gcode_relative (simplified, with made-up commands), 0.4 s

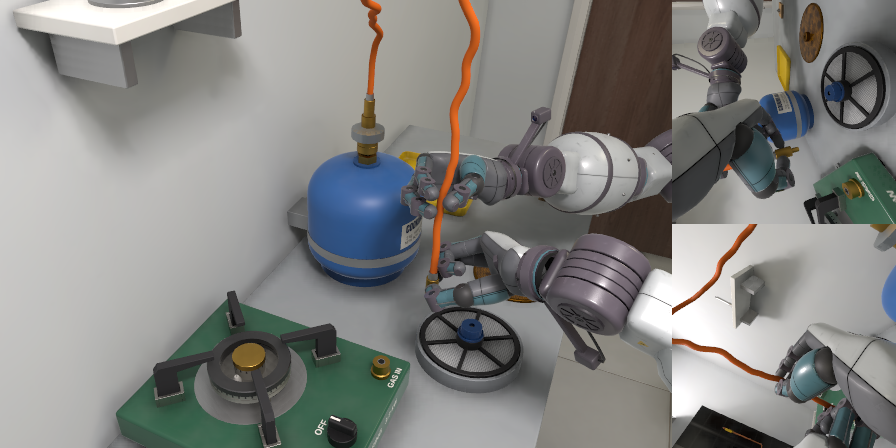R 719 390 302, -4 99 14, 100 4 0, 4, tips 21 44 154, 30 69 155, 6 69 156. L 723 402 172, 87 7 -48, -7 100 1, 6, tips 24 -39 133, 26 -77 135, 8 -54 93. Base. Camera 641 1061 700, 26 -79 -55, -95 -31 1

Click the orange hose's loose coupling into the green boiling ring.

T1 G91 G1 X0.0 Y0.0 Z0.0 A0.0 B0.0 C0.0 S0.0
T2 G91 G1 X0.0 Y0.0 Z0.0 A0.0 B0.0 C0.0 S2.3
T2 M100 (thumb) 0.6 -3.3 -1.8
T2 M100 (index) 0.8 4.8 -1.7
